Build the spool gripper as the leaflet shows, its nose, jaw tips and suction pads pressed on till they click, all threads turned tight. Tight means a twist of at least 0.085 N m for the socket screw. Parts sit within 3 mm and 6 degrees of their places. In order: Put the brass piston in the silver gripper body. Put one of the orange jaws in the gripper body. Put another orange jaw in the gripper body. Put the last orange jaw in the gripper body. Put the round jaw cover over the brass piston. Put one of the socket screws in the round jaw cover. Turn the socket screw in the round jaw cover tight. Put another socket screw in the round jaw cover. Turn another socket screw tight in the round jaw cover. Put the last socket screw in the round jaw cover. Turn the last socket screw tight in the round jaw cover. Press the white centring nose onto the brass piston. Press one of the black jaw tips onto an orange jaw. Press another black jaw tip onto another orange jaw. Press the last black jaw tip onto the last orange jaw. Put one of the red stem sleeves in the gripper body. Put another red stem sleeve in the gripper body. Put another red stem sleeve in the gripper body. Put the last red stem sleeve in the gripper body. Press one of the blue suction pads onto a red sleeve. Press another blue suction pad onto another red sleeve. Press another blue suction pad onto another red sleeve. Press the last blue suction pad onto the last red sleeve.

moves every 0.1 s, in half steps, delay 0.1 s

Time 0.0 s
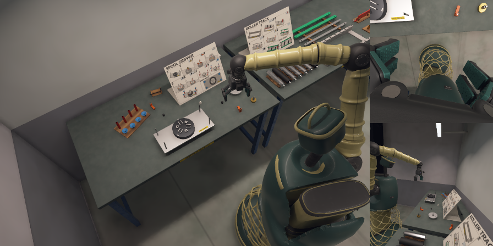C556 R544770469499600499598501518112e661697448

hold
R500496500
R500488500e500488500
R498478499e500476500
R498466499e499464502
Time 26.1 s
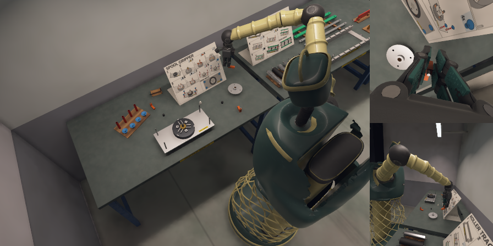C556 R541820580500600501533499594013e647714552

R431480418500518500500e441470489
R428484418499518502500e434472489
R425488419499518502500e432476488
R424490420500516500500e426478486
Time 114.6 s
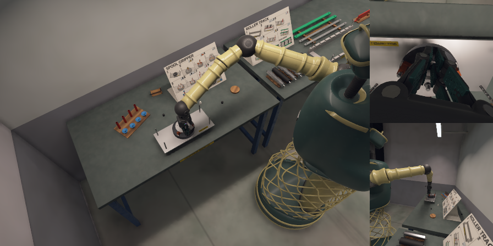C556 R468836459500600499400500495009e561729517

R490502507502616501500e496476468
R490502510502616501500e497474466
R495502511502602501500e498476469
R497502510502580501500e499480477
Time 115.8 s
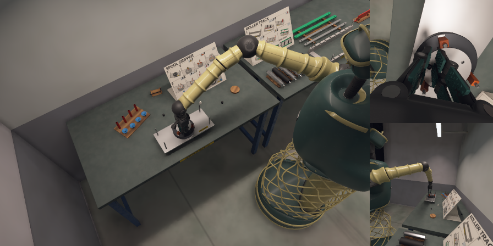C556 R466836460500600500434500576014e560724511

R511502491500388500500e500526530
R514502495501386498500e502526531
R514502498501386498500e503536540
R514502501500390500500e506536544
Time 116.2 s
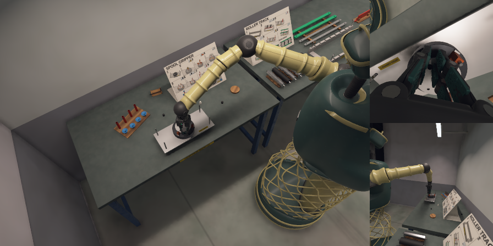C556 R468836458500600500400500501014e561730519

R514500505498392499500e507528537
R514502508501392498500e507524532
R511502508501392498500e506526529
R509502509498394499500e507522527
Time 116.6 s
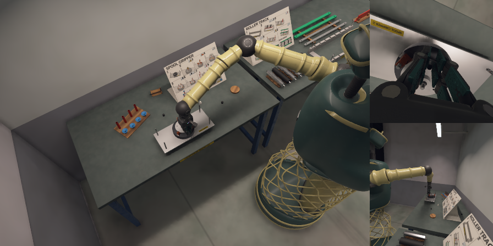C556 R471836460500600501430500429014e562736526

R505502514498396499500e507520525
R503502512501396498500e505528524
R499502512501398498500e504562532
R496502509500410500500e505568534
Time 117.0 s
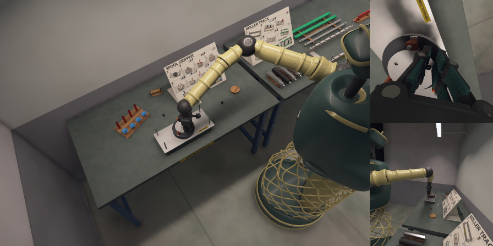C556 R472835462500600500501500400014e563743532

R496504509500430500500e503540517
R496504505500458500500e501516506
R500502500500484500500
hold
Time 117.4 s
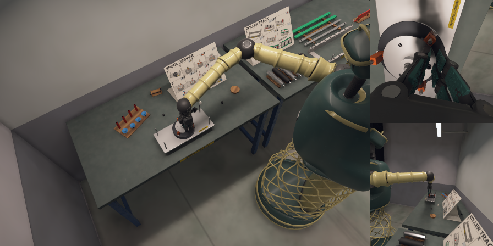C556 R472836464500600500543500410014e564749535

hold
R500502497500526500493
R500502493500550500486
R501502491500560500500e497494493
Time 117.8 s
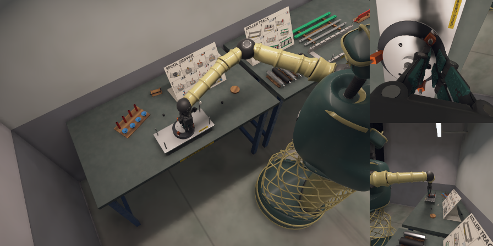C556 R472836464500600500532500405009e564747534

R500502490500560500500e496498492
R500502490500560500500e497492490
R500502490499560502500e496494492
R497502490499560502500e496496492
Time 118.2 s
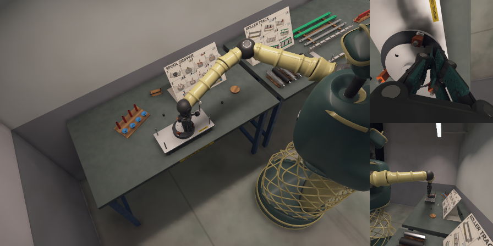C556 R472836462500600500488500401008e563746532

R497502490500560500500e497494490
R494502491500560500500
R494502491500560500500
R493502493499560502500
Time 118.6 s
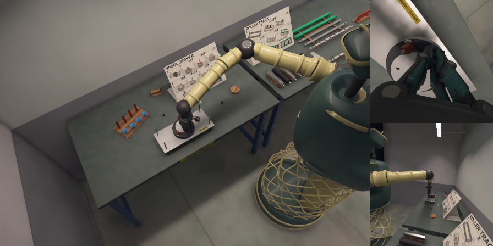C556 R471836461500600500446500416008e562744529

R493502493499560502500e497494490
R490502493499560502500e495498489
R489502495499560502500e497496490
R489502495499560502500e495496489
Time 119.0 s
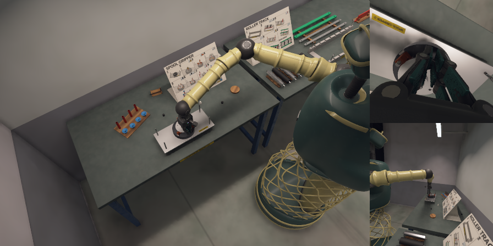C556 R470836459500600500415500447008e561742527

R488502496500560503500e497492488
R490502497500558503500e497490488
R488502499499558502500e495490486
R488502499499560502500e495490486
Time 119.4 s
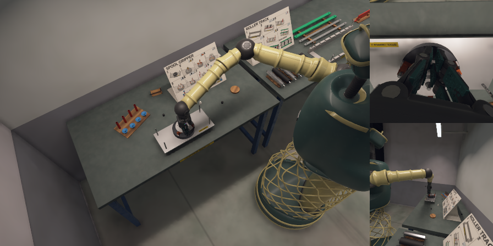C556 R468836459500600500401500489008e561740524

R487502501499560502500e497494490
R489502502500560503500e497494490
R489502502500556503500
R492502501500534503500
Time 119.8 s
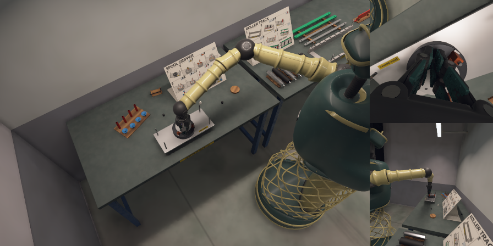C556 R467836459501600500405500533008e560739522

R494502501
hold
R494502501500502500500
hold
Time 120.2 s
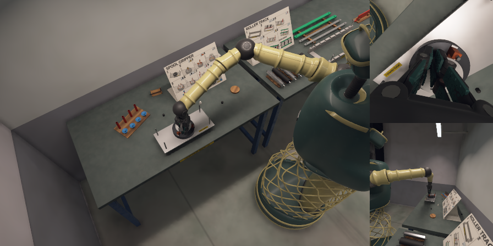C556 R467836459500600500409500542008e560738522

hold
R495502504500518503500
R491502506500542503500
R490502507500566503500e499492494
